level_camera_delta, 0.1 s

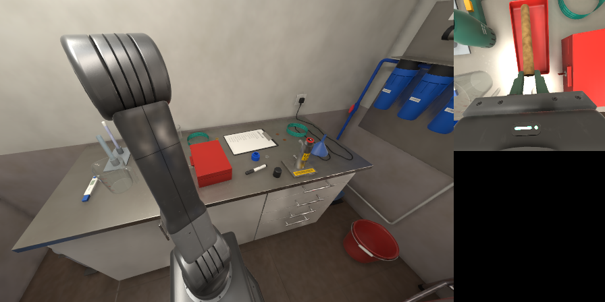R -313 442 571, -6 97 22, 97 0 25, 22. Base. Camera 610, 0 64 77, 100 0 0

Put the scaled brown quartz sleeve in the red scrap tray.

R501526498501499500496 B500500500
